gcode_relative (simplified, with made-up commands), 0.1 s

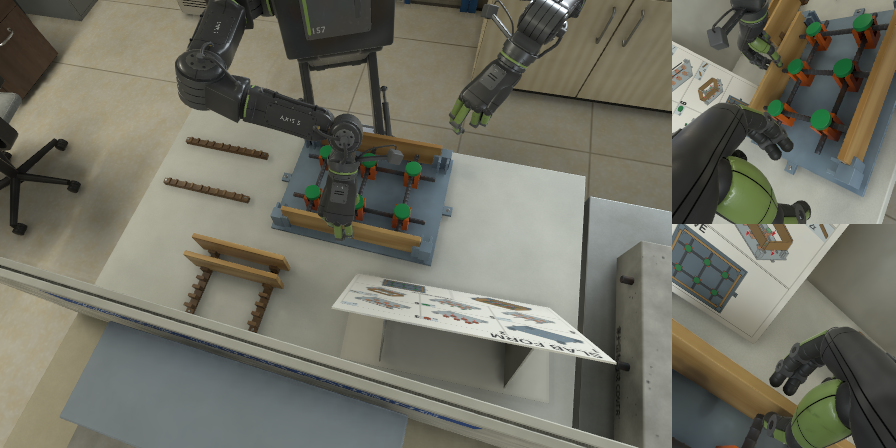R 563 -35 79, -2 2 -100, 94 -34 -2, 23, tips 14 27 124, 24 64 125, 6 65 125, -10 41 59, -22 41 54. L 405 256 192, 1 0 -100, -49 87 0, 49, tips 15 -15 124, 24 -79 125, 6 -78 125, -10 -40 66, -22 -40 60. Base. Camera 976 -29 916, -45 -4 -89, 10 99 -9

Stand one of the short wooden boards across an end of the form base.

T1 G91 G1 X0.5 Y-0.9 Z8.0 A0.0 B0.0 C0.0 S23.6
T1 M100 (little) -1.2 0.4 -1.1
T2 G91 G1 X0.0 Y0.0 Z0.0 A0.0 B0.0 C0.0 S49.2
